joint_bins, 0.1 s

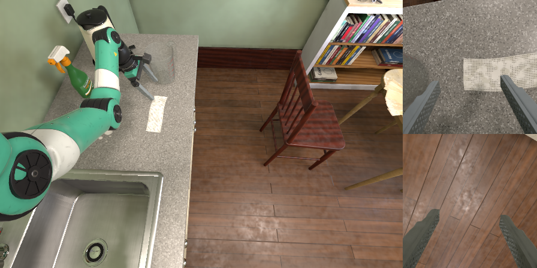R joints -1 31 22 0 -52 1, 348 -194 707, 0 0 -100, 0 100 0, 80. L joints 75 41 70 -159 108 -91, 202 628 985, 35 -5 -94, -37 -92 -9, 80. Torso joints 368. Base. Head 71 62. Camera 221 61 1586, 15 45 -88, 95 -32 0

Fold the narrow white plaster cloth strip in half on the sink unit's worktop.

128 130 123 128 131 128 255 128 128 127 128 127 128 255 127 128 128 128 128 128
